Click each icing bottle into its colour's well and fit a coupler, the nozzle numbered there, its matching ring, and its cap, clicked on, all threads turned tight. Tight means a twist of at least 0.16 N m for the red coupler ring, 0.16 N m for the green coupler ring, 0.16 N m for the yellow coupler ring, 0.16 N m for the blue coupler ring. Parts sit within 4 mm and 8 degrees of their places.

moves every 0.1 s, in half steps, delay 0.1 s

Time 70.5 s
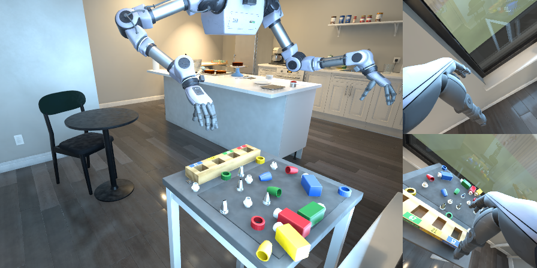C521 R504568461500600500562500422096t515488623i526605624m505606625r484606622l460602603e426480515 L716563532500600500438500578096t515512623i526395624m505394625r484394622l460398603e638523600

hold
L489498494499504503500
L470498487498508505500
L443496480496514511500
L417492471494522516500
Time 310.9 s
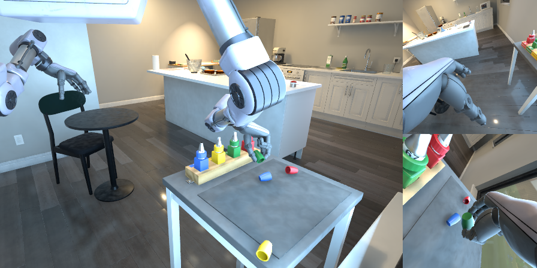C521 R552593444512596476590500544024t515528624i522567625m505567625r488542556l472539551e532516368 L370548491529595487450504413096t515512623i526395624m505394625r484394622l460398603e360532404

R469458562569524531500
R470458564571522525500
R469458562569522522500
R464460567568522520500
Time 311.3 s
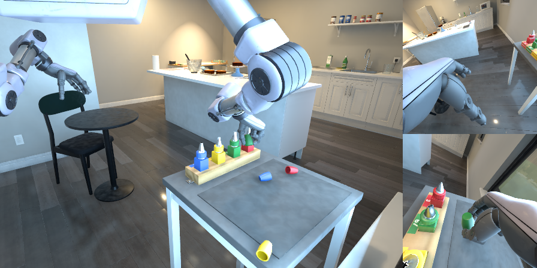C521 R545583460493597525596500528024t515528624i522567625m505567625r488542556l472539551e538510364 L370548491529595487450503413096t515512623i526395624m505394625r484394622l460398603e360532404

R462464567562520516500
R466470561549516511500
R474480549536512506500
R484494533523506503500
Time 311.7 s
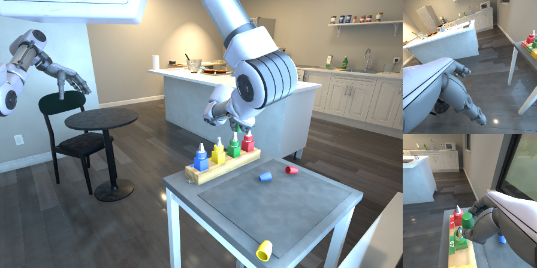C521 R538576474490580559599500516024t515528624i522567625m505567625r488542556l472539551e529516364 L370548491529595487450503413096t515512623i526395624m505394625r484394622l460398603e360532404

R492510517512504501500
R498512505505502502500
R501504502503500501500
R502500499
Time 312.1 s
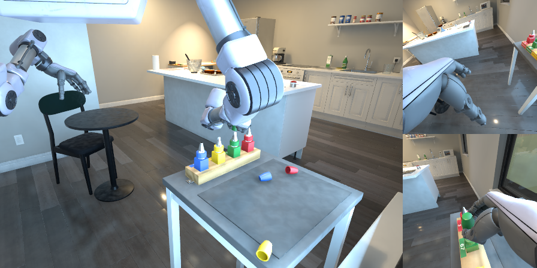C521 R537578476491577564599500514024t515528624i522567625m505567625r488542556l472539551e527518365 L370548491529595487450503413096t515512623i526395624m505394625r484394622l460398603e360532404

hold
R500502500
R498512501
R499522503
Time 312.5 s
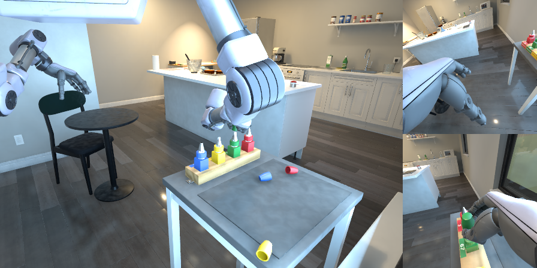C521 R537579476490577564599500515024t515528624i522567625m505567625r488542556l472539551e526518365 L370548491529595487450503413096t515512623i526395624m505394625r484394622l460398603e360532404

R498532501
R500538500
R500536500
R500532500
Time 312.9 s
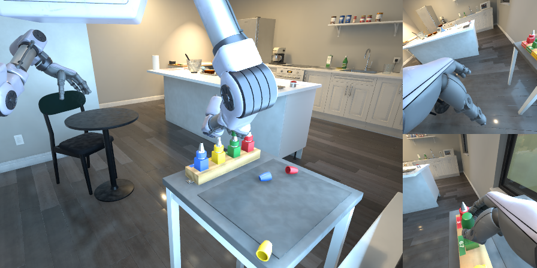C521 R537586476490577564599500515024t515528624i522567625m505567625r488542556l472539551e524521367 L370548491529595487450503413096t515512623i526395624m505394625r484394622l460398603e360532404

R500524500
R499518498
R500508500
hold
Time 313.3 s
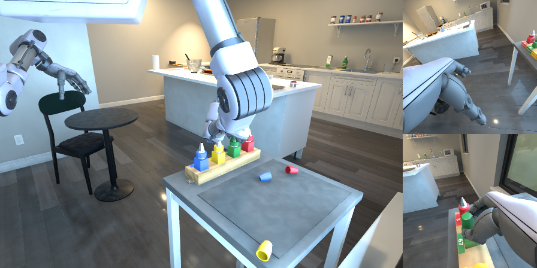C521 R537589477491576564599500515024t515528624i522567625m505567624r488542556l472539551e522522368 L370548491529595487450504413096t515512623i526395624m505394625r484394622l460398603e360532404

hold
Rt500512497i500494498m500495499r500501500l500501500
Rt500504500i500498500m500498500
Rt500499500i500501500m500501500r500499500l500499500
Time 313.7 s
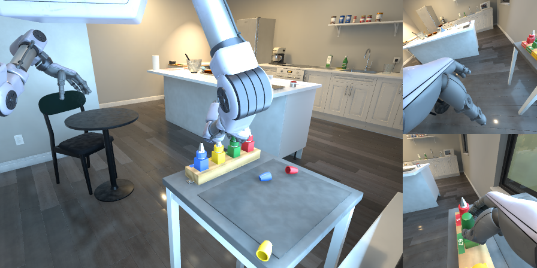C521 R537589477491576564599500515025t515527624i522567625m505567624r488543556l472540551e522522368 L370548491529595487450504413096t515512623i526395624m505394625r484394622l460398603e360532404

Rr500499500l500499500
Rt500500499i500502500
Rm500502501
Rt500498500i500503500m500504501
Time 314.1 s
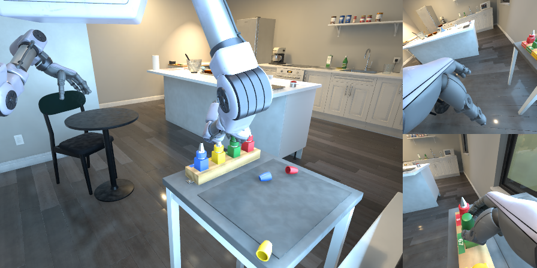C521 R537589477491576564599500515028t515525624i522569625m505567623r488542556l472539551e522522368 L370548491529595487450504413096t515512623i526395624m505394625r484394622l460398603e360532404

Rt500493500i501506500m500509501r500499503l500499502
Rt500492500m500511502r500499505l500499505
Rt500495500m500512502r500499505l500499506
Rm500505501r500499506l500499505
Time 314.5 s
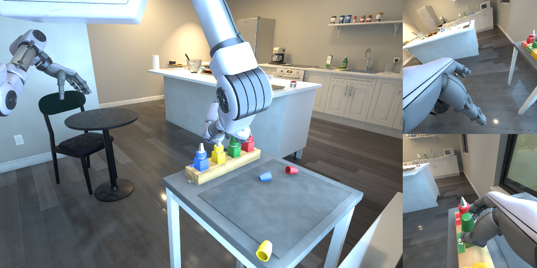C521 R537590476491577564599500515043t515518624i523574625m505577625r489540560l473538555e522522368 L370548491529595487450503413096t515512623i526395624m505394625r484394622l460398603e360532404

Rm500499500r500500505l500500504
Rm500497500r500500504
Rm500497500
R499496498
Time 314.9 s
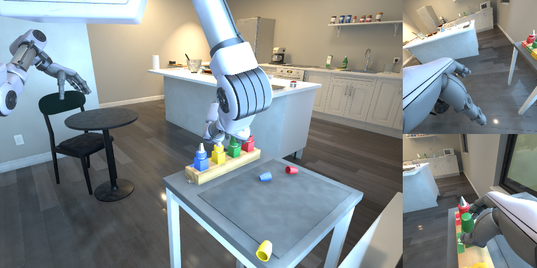C521 R537590476490577564599500515043t515518624i523575625m505576625r489540566l473538559e522522368 L370548491529595487450503413096t515512623i526395624m505394625r484394622l460398603e360532404

R499480494
R502464486
R504460470495504498500
R503468453488506499500
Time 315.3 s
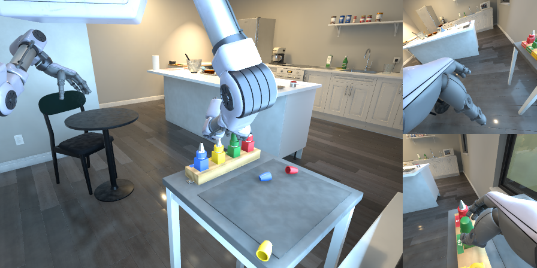C521 R537584473491578563599500514042t515518624i523575625m505575625r489540566l473538559e525519365 L370548491529595487450504413096t515512623i526395624m505394625r484394622l460398603e360532404

R501482429479510498500
R503496409472512497500
R501508399466516498500
R502514396462518497500
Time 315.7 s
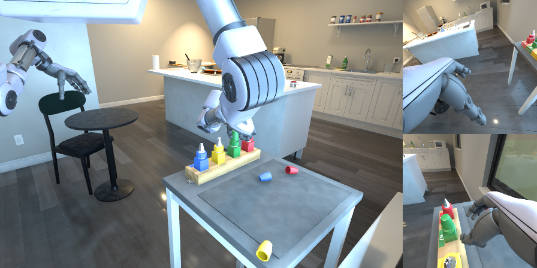C521 R538582454497588547600500505042t515518624i523575625m505575625r489540566l473538559e522513355 L370548491529595487450503413096t515512623i526395624m505394625r484394622l460398603e360532404

R502516398458520499500
R502518396454520501500
R501520401451520504500
R503520400450522505500
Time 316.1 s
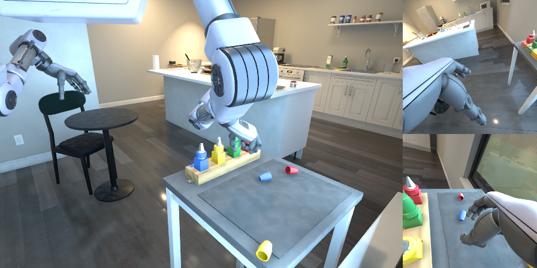C521 R538586432501598517600500491042t515518624i523575625m505575625r489540566l473538559e518510350 L370548491529595487450503413096t515512623i526395624m505394625r484394622l460398603e360532404

R506518401450524507500
R504520402451524509500
R507520403450522511500
R508522400449522514500
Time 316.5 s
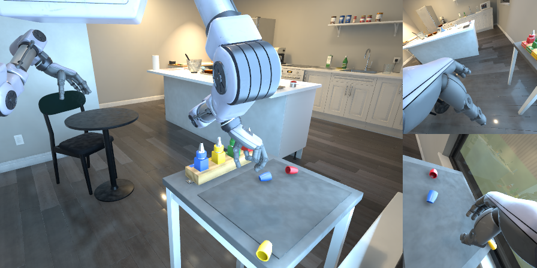C521 R539590409495598483597501474042t515518624i523575625m505575625r489540566l473538559e520509350 L370548491529595487450503413096t515512623i526395624m505394625r484394622l460398603e360532404

R510522399452522515500
R509522397454522514500
R508524396455522516500
R508524396458520519500
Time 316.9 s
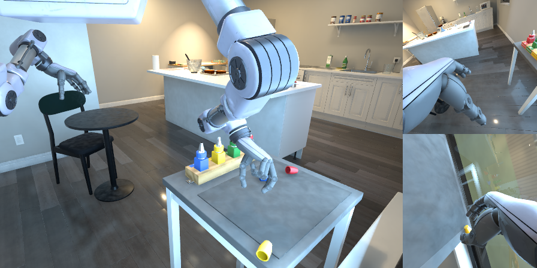C521 R539595386479586454591500459042t515518624i523575625m505575625r489540566l473538559e527507351 L370548491529595487450503413096t515512623i526395624m505394625r484394622l460398603e360532404

R511524397462518519500
R510526395466518517500
R508528406473514514500
R506528425481510511500
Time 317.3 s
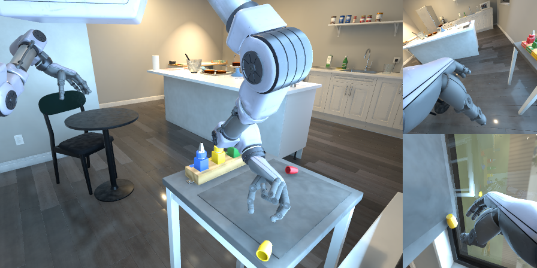C521 R541599364463569438586500448042t515518624i523575625m505575625r489540566l473538559e531505352 L370548491529595487450503413096t515512623i526395624m505394625r484394622l460398603e360532404

R502528455488506508500
R501526482
R501518497498502501500
hold
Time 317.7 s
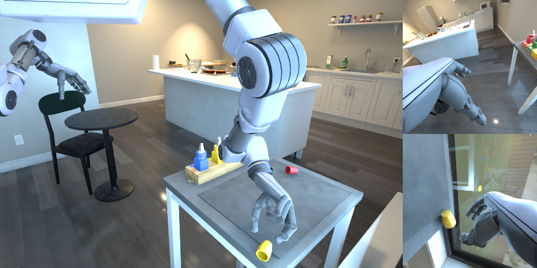C521 R541604358458564436584500445042t515518624i523575625m505575625r489540566l473538559e529507353 L370548491529595487450503413096t515512623i526395624m505394625r484394622l460398603e360532404

hold
hold
R500512500
R500528500
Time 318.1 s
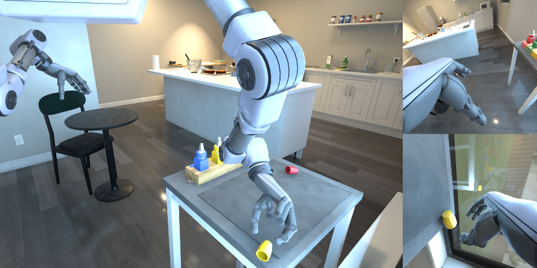C521 R541605358458564436584500445042t515518624i523575625m505575625r489540566l473538559e529508354 L370548491529595487450503413096t515512623i526395624m505394625r484394622l460398603e360532404

R498542501
R500548500
R500540500
R500532500
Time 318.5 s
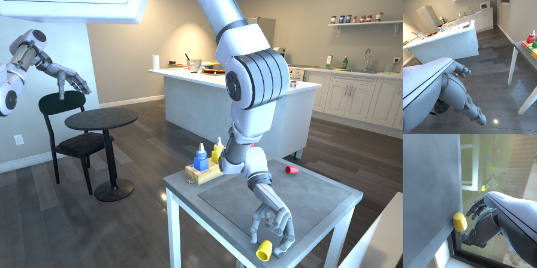C521 R541614358458564436584500445042t515518624i523575625m505575625r489540566l473538559e525515359 L370548491529595487450503413096t515512623i526395624m505394625r484394622l460398603e360532404

R500518500
hold
hold
hold
Rt500503500i500497500m500497500
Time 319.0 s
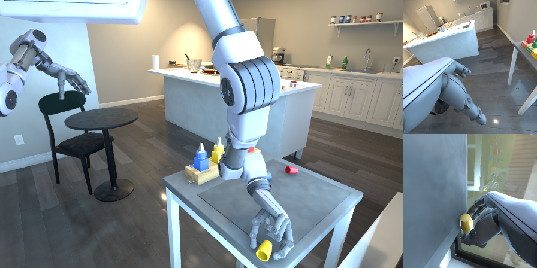C521 R541616358458564436584500445042t515518624i523575625m505575625r489540566l473538559e523516360 L370548491529595487450503413096t515512623i526395624m505394625r484394622l460398603e360532404

Rt500504500i500496500m500495500
Ri500496500
Rt500504500i500496500m500495500
Ri500496500m500495500
Rt500503500i500496500m500495500
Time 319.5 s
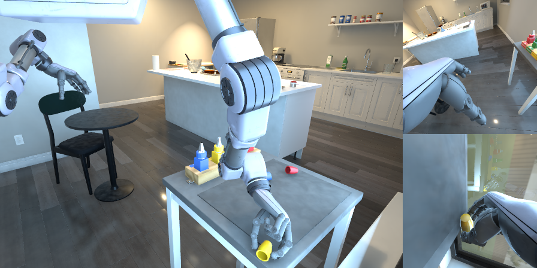C521 R541616358458564436584500445032t515523624i523570625m505569625r489540566l473538559e523516360 L370548491529595487450503413096t515512623i526395624m505394625r484394622l460398603e360532404

Rt500503500i500496500m500495500
Rt500504500i500496500m500495500
Rt500499500i500501500m500495500
Rt501506499i500498499m500498499
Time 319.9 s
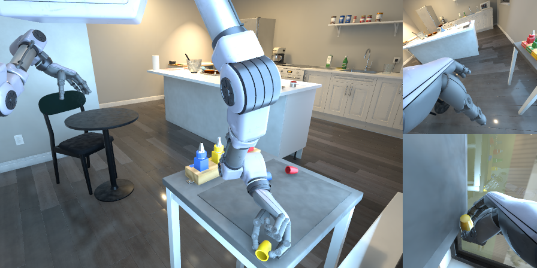C521 R541616358458564436584500445027t515524624i522566626m505564626r489540566l473538559e523516360 L370548491529595487450503413096t515512623i526395624m505394625r484394622l460398603e360532404

Rt501513497i500495498m500496497r500500497l500500498
Rt502516496i499493498m500495497
R500490500r500500497l500500497
R500474500i499492499m500493498r500500497
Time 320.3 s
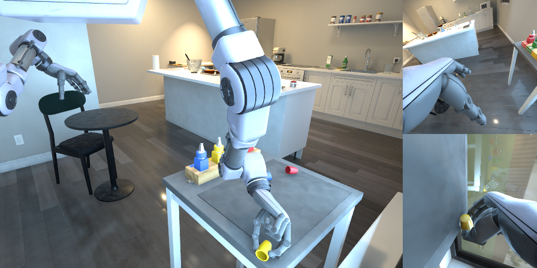C521 R541616358458564436584500445024t515526624i522566625m505564625r489540563l473538557e524516360 L370548491529595487450503413096t515512623i526395624m505394625r484394622l460398603e360532404

R498462510504498498500t501514497i499492498l500500498
R493456529508494494500i499491498r500500497l500500498
R487456554516488491500t501515496m500493497r500501497l500500498
R481458574523484488500t502516496l500501498
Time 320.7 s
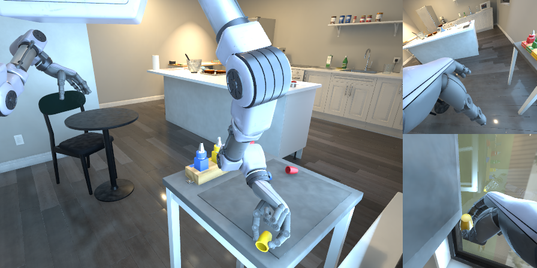C521 R540608362462568437585500448024t514526624i522566625m505563625r489540560l473538555e526510354 L370548491529595487450503413096t515512623i526395624m505394625r484394622l460398603e360532404

R477458589530480484500r500501497l500501498
R474462593535476484500r500501498l500501498
R475464595539474485500
R476466592542472486500
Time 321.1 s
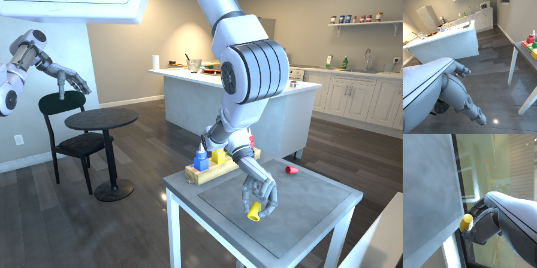C521 R536600381479584450592500462023t514527624i522566625m505563625r488542557l473539552e519509349 L370548491529595487450503413096t515512623i526395624m505394625r484394622l460398603e360532404

R477466589544472485500i499491497r500501499l500501499
R477468589545470488500
R478468589549470491500
R478468589551468492500
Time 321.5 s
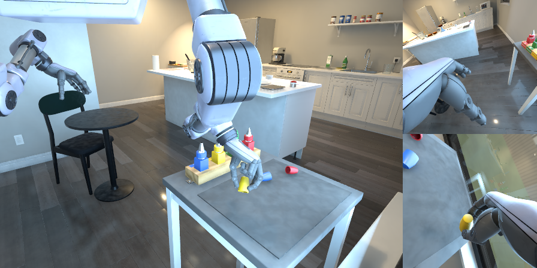C521 R532594401495597476598501482023t514526624i522566625m505563625r488543556l472540551e507508344 L370548491529595487450503413096t515512623i526395624m505394625r484394622l460398603e360532404

R478468589550468495500
R478470589552468499500
R482470591551470501500
R480470588548470505500
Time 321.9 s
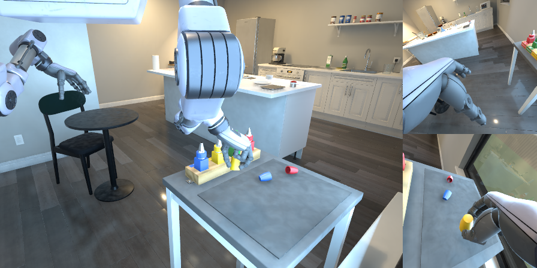C521 R528587421499599512600500504023t514526624i522566625m505563625r488543556l472540551e503505340 L370548491529595487450503413096t515512623i526395624m505394625r484394622l460398603e360532404

R481470590547472507500
R482470591545472508500
R483472593543474509500
R482472596540474511500
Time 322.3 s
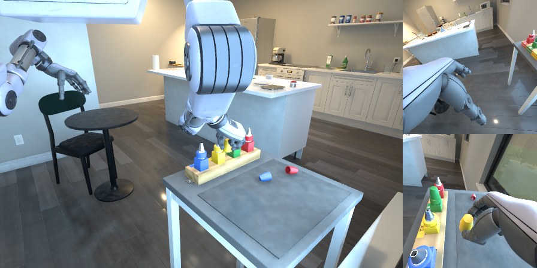C521 R524580441490591541597500524023t514526624i522566625m505563625r488543556l472540551e511504342 L370548491529595487450503413096t515512623i526395624m505394625r484394622l460398603e360532404

R484476591534478511500
R486484576524484509500
R489496558516488506500
R492508532509492505500
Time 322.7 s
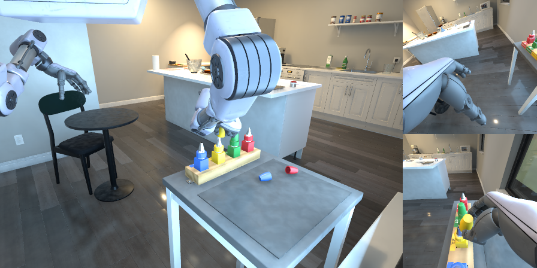C521 R520575459477579557593500537023t514526624i522566625m505563625r488543556l472540551e519509349 L370548491529595487450503413096t515512623i526395624m505394625r484394622l460398603e360532404

R499512512
R501508502503500501500
hold
hold
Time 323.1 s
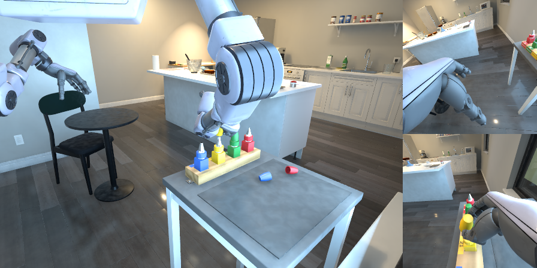C521 R520577462475577559592500539023t514526624i522566625m505563625r488543556l472540551e520510350 L370548491529595487450503413096t515512623i526395624m505394625r484394622l460398603e360532404

hold
R499500503491500495500
R500500504482500488500
R498498505475500487500
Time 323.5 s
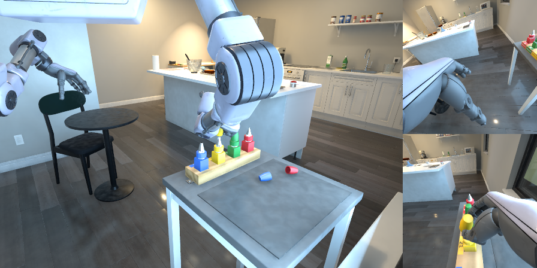C521 R520577462477580556592500539023t514526624i522566625m505563625r488543556l472540551e517511351 L370548491529595487450503413096t515512623i526395624m505394625r484394622l460398603e360532404

R497500503472500486500
R497500503474500485500
R497500503477500488500
R499500503486500493500
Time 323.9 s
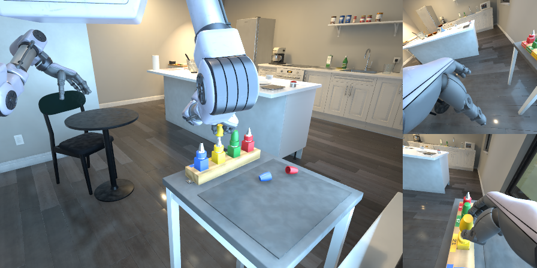C521 R520577462485590540592498539023t514526624i522566625m505563625r488543556l472540551e509517354 L370548491529595487450503413096t515512623i526395624m505394625r484394622l460398603e360532404

Rt503515496i499490497m500495498
hold
hold
R502510499500500504500
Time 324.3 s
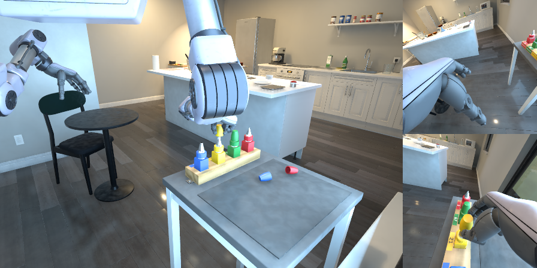C521 R520578462487592536592498539023t515526624i522566625m505563624r488543556l472540551e508518355 L370548491529595487450503413096t515512623i526395624m505394625r484394622l460398603e360532404

R504520498501500508500
R504530500
R502536499
R498536501
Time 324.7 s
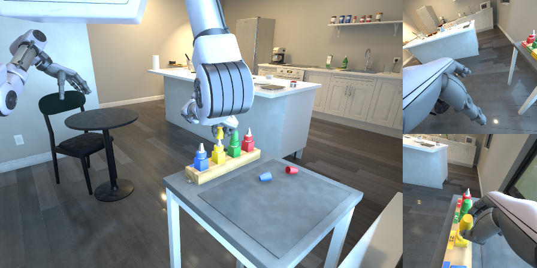C521 R520582462484592537592501539023t515526624i522566625m505563624r488543556l472540551e510518356 L370548491529595487450503413096t515512623i526395624m505394625r484394622l460398603e360532404

R500532500
R502524499
R500516500
R500508500
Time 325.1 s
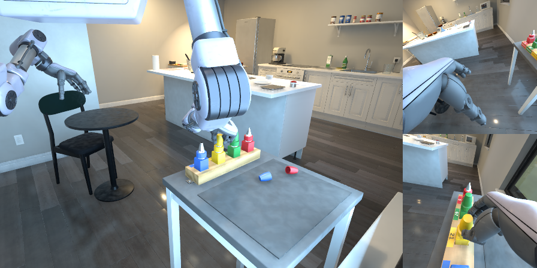C521 R520589462484592537592501539023t515526624i522566625m505562624r488543556l472540551e510519357 L370548491529595487450503413096t515512623i526395624m505394625r484394622l460398603e360532404

hold
Rt501516496m500497500
hold
hold
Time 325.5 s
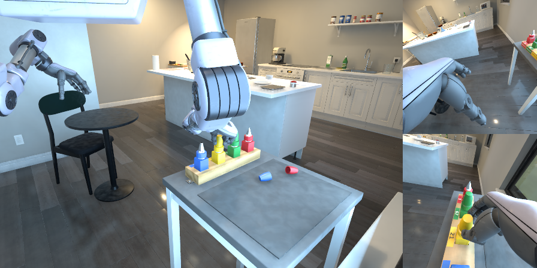C521 R520589462484591537592501539023t515526624i522566625m505562624r488543556l472540551e510519357 L370548491529595487450503413096t515512623i526395624m505394625r484394622l460398603e360532404

Rt501512497i499493498
Rt500504499i500498499m500499499
Rt500499500i500501500m500500499
Rm500501500
